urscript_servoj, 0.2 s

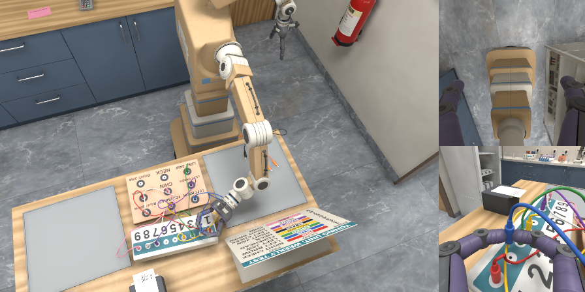R joints -25 91 -66 66 -64 -18 -31, -243 -802 119, -86 -45 -23, -47 89 0, 5, tips 0 -14 130, 0 8 131. L joints 118 -14 -103 78 -76 29 -87, 347 -18 188, 0 0 -100, 0 -100 0, 126, tips 0 75 146, 0 -74 147. Torso joints 531. Base. Camera -286 -1076 1310, 16 45 -88, 96 -27 3
servoj([-0.4281, 1.5861, -1.1496, 1.1593, -1.1253, -0.3119, -0.5418]) # right
rq_move(245) # right
set_thumb([0.000, -0.014, 0.130]) # right
set_index([0.000, 0.008, 0.131]) # right
servoj([2.0529, -0.2469, -1.7934, 1.3631, -1.3267, 0.5118, -1.5187]) # left
rq_move(0) # left
set_thumb([0.000, 0.075, 0.146]) # left
set_index([0.000, -0.074, 0.147]) # left
set_torso([0.531])
set_base([0.000, 0.000, 0.0000])

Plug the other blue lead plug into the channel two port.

servoj([-0.4273, 1.5848, -1.1491, 1.1583, -1.1271, -0.3119, -0.5431]) # right
rq_move(255) # right
set_thumb([0.000, -0.007, 0.126]) # right
set_index([0.000, -0.005, 0.123]) # right
set_base([0.000, 0.000, 0.0004])
